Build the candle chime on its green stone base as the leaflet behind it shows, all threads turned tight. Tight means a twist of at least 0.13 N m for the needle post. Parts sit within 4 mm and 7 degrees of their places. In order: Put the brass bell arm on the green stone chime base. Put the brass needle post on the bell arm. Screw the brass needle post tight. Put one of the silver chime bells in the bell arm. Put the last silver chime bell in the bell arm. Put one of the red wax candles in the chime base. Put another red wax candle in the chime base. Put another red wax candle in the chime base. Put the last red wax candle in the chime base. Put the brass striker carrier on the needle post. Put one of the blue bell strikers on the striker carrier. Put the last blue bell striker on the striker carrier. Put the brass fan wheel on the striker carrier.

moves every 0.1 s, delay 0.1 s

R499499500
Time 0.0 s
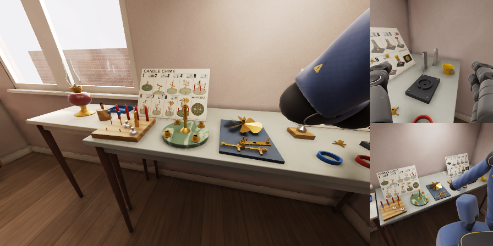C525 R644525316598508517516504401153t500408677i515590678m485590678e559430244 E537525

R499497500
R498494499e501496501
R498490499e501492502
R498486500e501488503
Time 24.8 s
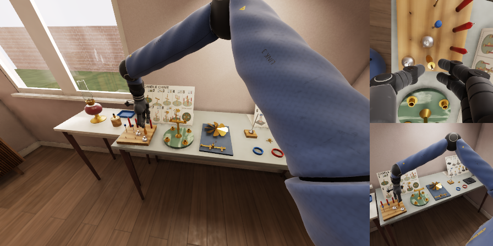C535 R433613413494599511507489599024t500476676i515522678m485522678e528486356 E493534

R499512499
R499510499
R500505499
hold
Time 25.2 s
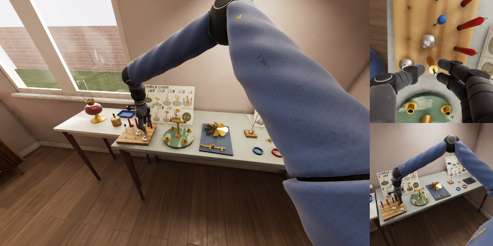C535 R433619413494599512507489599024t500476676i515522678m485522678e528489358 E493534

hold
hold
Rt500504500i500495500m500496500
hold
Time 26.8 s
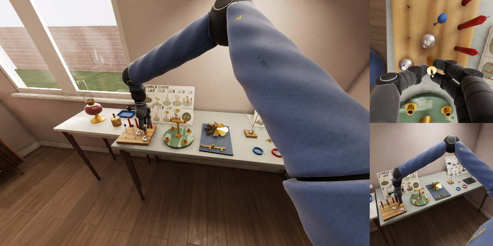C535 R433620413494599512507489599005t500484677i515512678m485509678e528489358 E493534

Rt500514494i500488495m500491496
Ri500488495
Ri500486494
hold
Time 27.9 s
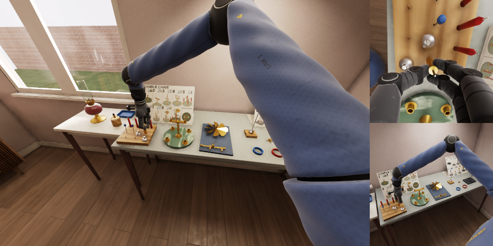C535 R433618413494599512507489599000t500487675i515512678m485502674e528488357 E493534

R502476498
R507471498
R516466498
R524462497e520476488
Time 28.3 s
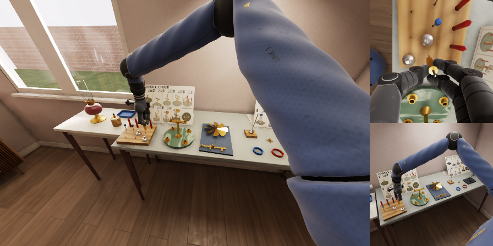C535 R434609413494599512507489599000t500487675i515512678m485502674e531483355 E493534

R531462497
R537464496500500499500
R541467496e532475484
R542469496e530472479
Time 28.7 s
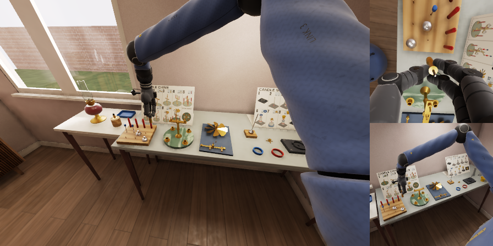C534 R448593412494599512507488599000t500487675i515512678m485502674e544471349 E493534

R544473496e528472476
R546477496e527472474
R548482496e526475474
R546488496e523479476
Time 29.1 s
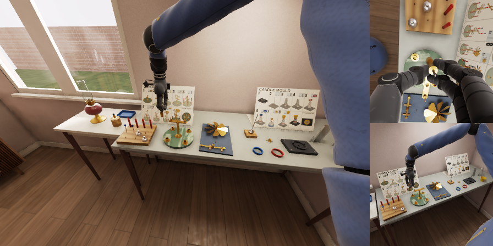C534 R467582410494599512507488599000t500487675i515512678m485502674e557458337 E493534

R540498496e519486483
R531506497e514493491
R520511498e509499498
R511511498t500510496i500485493
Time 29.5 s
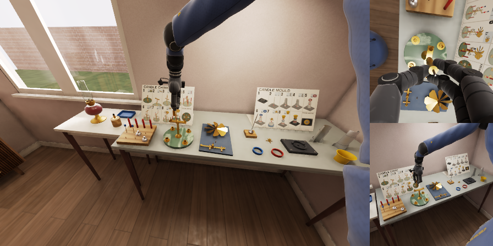C534 R485581409494599512507488599000t500487675i515512678m485502674e566451329 E493534

R504506498
hold
hold
hold
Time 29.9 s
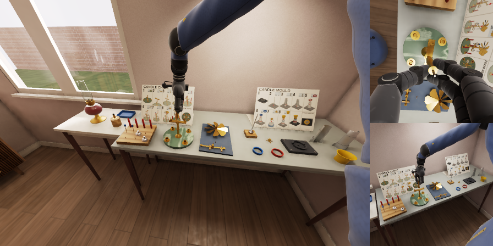C534 R488585408494599512507489599000t500487676i515512678m485502674e568451329 E493534

hold
R500501499
R500503499
R500504500500500501500
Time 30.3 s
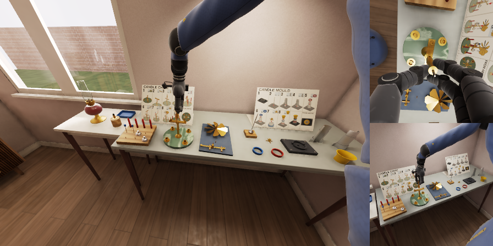C534 R488585409494599512507489599000t500487676i515512678m485502674e568451329 E493534

R500504499
R500504499499500500500
R499504499
R499504499
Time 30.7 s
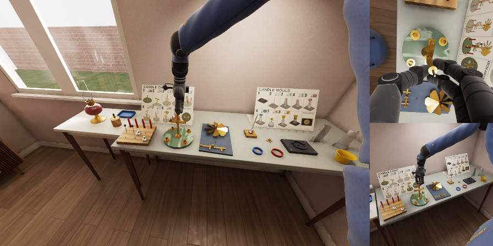C534 R488588409494599511507490599000t500487676i515512678m485502674e568453331 E493534

R499503498
R499503498
R499503499
hold
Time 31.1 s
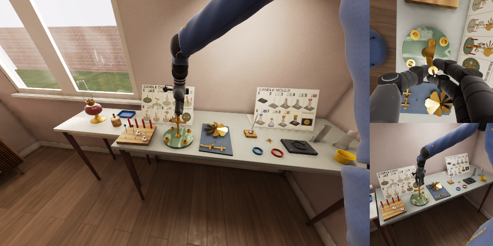C534 R488590409494599511507490599000t500487676i515512678m485502674e568454332 E493534

hold
R499499498500511501500
R499500497499524503500e513513511
R499500497498536504500
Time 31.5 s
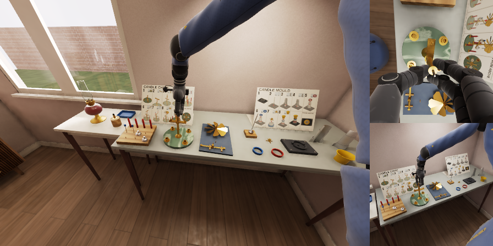C534 R489590409494599511519490598000t500487676i515512678m485502674e569455333 E493534

R498499496497544505500
R497499496497548505500
R497500496496549505500
R496499497496549504500
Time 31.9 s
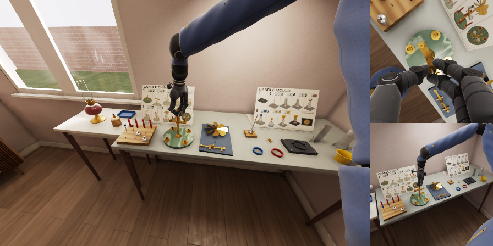C534 R488590407493599511576498565000t500487676i515511678m485502674e576461338 E493534

R496499497496549504500e504515513
R495499498497549504500e503514512
R496499498497549504500e503516513
R496499499496549504500e503518513
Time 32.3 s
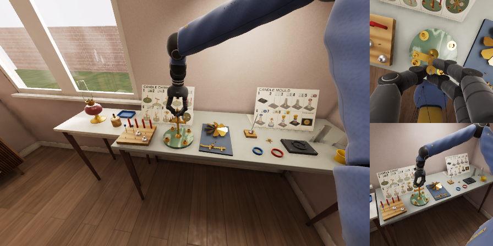C534 R487590407495599510600506496000t500487676i515511678m485501674e579467343 E493534

R496500500496550503500e502518513
R496499500497549503500e501517513
R497500501497549503500e501517513
R497500501497549503500
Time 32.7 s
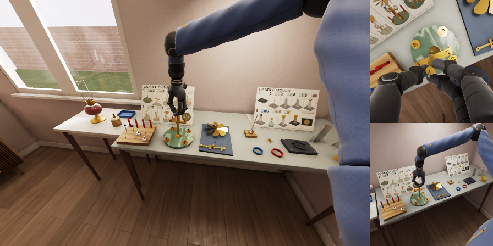C534 R485590408495600508570509429000t500486676i515511677m485501674e580474347 E493534

R498500501497549502500
R498500501497549502500e498516511
R499500501497550502500
R500500501497550501500
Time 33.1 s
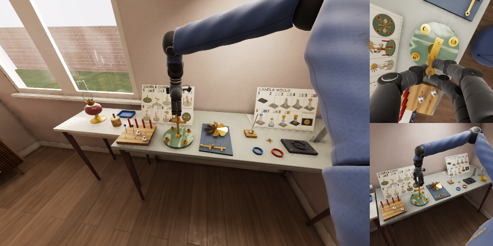C535 R485590409497600506502506400000t500486676i515510677m485501674e581480352 E493534

R501500501497549501500e499515510
R501500501498549501500
R502500500498550501500
R502500499498550500500e500514508
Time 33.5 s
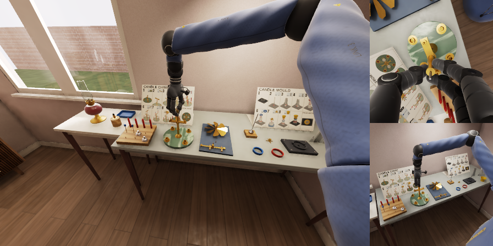C535 R485590410498600504433501426000t500486676i515510677m485501674e581486355 E493534

R502501499498549500500
R502500498498549500500e501513507
R503500497499549500500
R502501496499547500500e500507504
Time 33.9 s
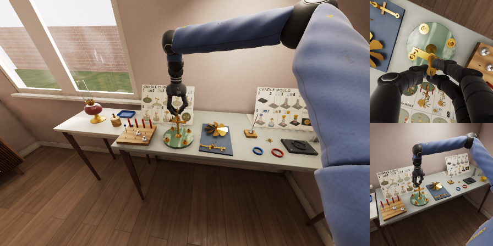C535 R486590411499600502400499492000t500487676i515511677m485501674e582491358 E493534

R502500496499544500500e499503502
R501500495499543499500e497497499
R501500495499543499500e497496498
R501500495500543500500e499499500
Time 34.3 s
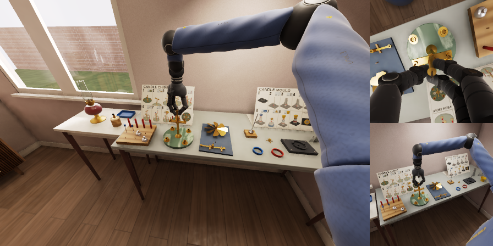C535 R488590411500600501418499557000t500487676i515512677m485501674e582491358 E493534

R500500495500542500500e497489495
R500500495500540500500e491475488
R499500496500531500500e491477488
R499499496500521500500e496492495
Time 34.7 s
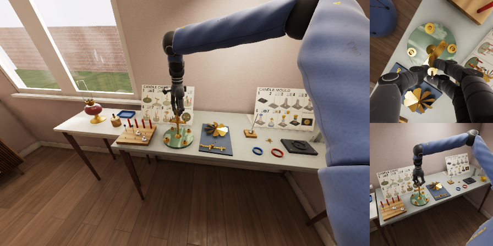C535 R488590410500600501466499594000t500488676i515512677m485501674e580485355 E493534

R499500497500511500500e499501501
hold
hold
hold
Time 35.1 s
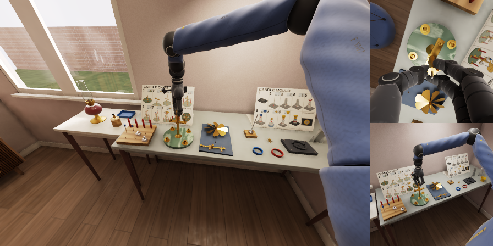C535 R488590410500600501480499598000t500488676i515512677m485501674e580482353 E493534

R499498499500500500500
hold
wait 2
R498499498500499500500t500508496i500487495
R498500497500498499500t500504499i500494498
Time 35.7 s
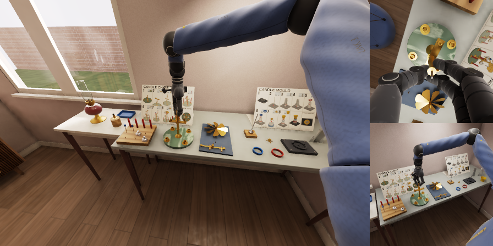C535 R488590410500600500480500598000t500487676i515512677m485501674e580482353 E493534

R498500497500498499500t500499500i500501500m500501500
R498500498500497500500t500498500i500502500m500502500
R499500499500488500500t500497500i500502500m500504500
R499499500500477500500t500496500i500503500m500505501
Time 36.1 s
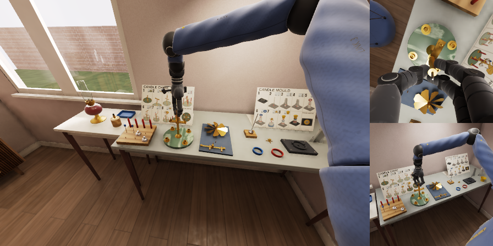C534 R488591409500600500475500597000t500486676i515514678m485502674e579482354 E493534

R499499501500465500500t500492500i500507500m500513502e493492496
R498499502500456500500t500494500i500507500m500514503
R498498501500452500500i500504500m500512503e490488494
R498497502500451500500m500508502
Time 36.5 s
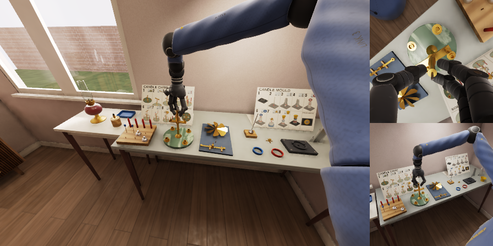C534 R488591410500600500427500568017t500479676i515521678m485515676e577479352 E493534

R497498501500450500500e488488494
R496499501500451500500t500499501
R497498501500451500500e487487492
R497498500500450500500
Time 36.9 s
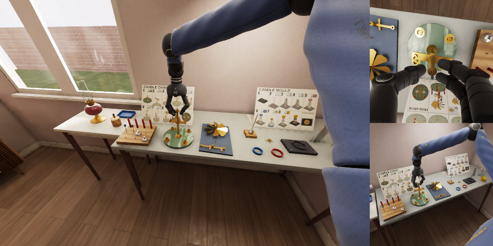C534 R487591411500600500400500500021t500478676i515521678m485520678e572473348 E493534

R496497499500449500500e485486491
R496498498500448500500e484486490
R495498498501448500500e485486490
R496498497500449500500e485487490
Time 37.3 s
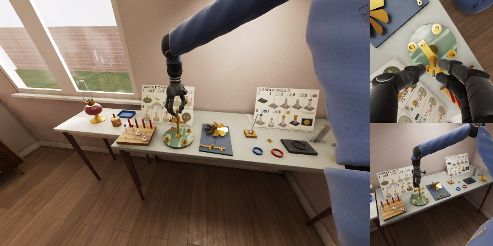C534 R486590411500600500429500429021t500477677i515521678m485520678e566465343 E493534

R497498497500449500500e484487489
R497499497500448500500
R498498496500447500500
R499498496500447500500e484486487
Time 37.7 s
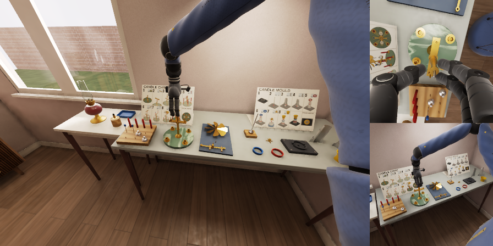C534 R485590410500600500501500400021t500477677i515521678m485520678e559458338 E493534

R499498495500446500500e481485486
R499498495500447500500e485489488
R500498496500450500500e493496495
R502498497500453500500e500500500
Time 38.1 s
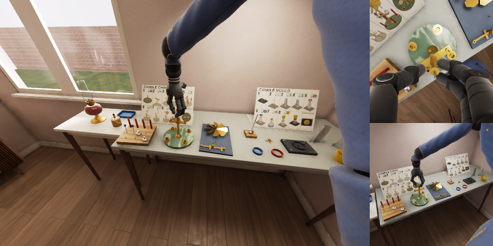C534 R485590409501600500573500432021t500477677i515521678m485520678e552452331 E493534

R502498497499453500500e503501502
R502499497499453500500e503502502
R502499497500453500500e503502502
R502498498500453500500e503502502
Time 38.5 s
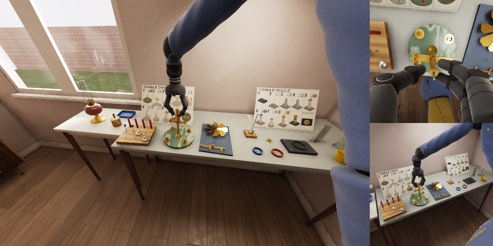C534 R486590408500600500600500497021t500477677i515521678m485520678e552451330 E493534

R502498498500453500500e502502503
R502499499500453500500e502503504
R502499500500454500500e502504504
R502499500500455499500e501504504
